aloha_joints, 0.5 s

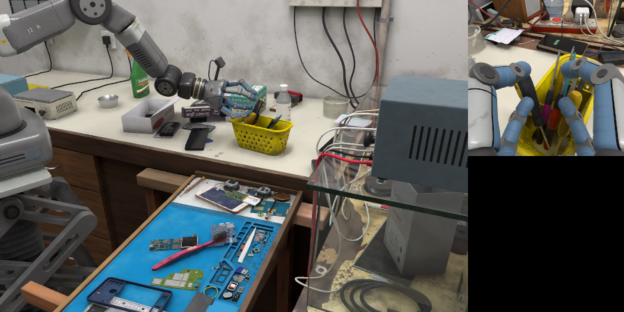R joints 7 63 84 -133 48 -66, 618 -194 817, 72 -63 -28, -60 -36 -72, 44, tips 0 -29 123, 29 0 123, 0 29 123, -28 0 123. Torso joints 126. Camera -57 -1016 1168, 54 72 -43, 79 -61 -3
[0.116, 1.102, 1.467, -2.325, 0.844, -1.150, 0.35, 0.000, -0.029, 0.123, 0.029, 0.000, 0.123, 0.000, 0.029, 0.123, -0.028, 0.000, 0.123, 0.126]

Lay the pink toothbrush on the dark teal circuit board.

[0.095, 0.893, 1.659, -2.180, 0.833, -1.154, 0.35, 0.000, -0.029, 0.124, 0.028, 0.000, 0.123, 0.000, 0.029, 0.123, -0.028, 0.000, 0.123, 0.126]
